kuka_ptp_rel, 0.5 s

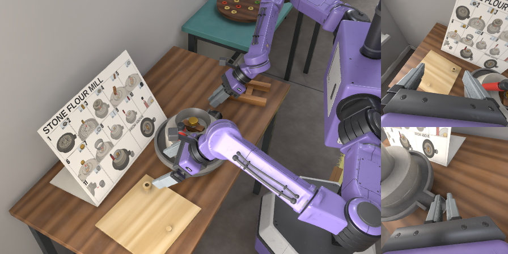R joints 104 36 66 124 25 64 70, 498 -16 84, 62 31 -72, 39 -92 -6, 15. L joints 128 89 65 114 57 72 8, 558 418 231, 70 -2 -71, -2 -100 1, 94. Torso joints 623. Camera 358 1040 1065, 14 -67 -72, -98 -21 0

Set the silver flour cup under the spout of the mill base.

R: PTP_REL {A1 11.65, A2 8.98, A3 5.13, A4 4.85, A5 17.30, A6 2.41, A7 -12.19}
R: GRIP(54.8)
L: PTP_REL {A1 -0.04, A2 -0.09, A3 -0.04, A4 -0.13, A5 0.07, A6 -0.08, A7 0.00}
L: GRIP(94.0)
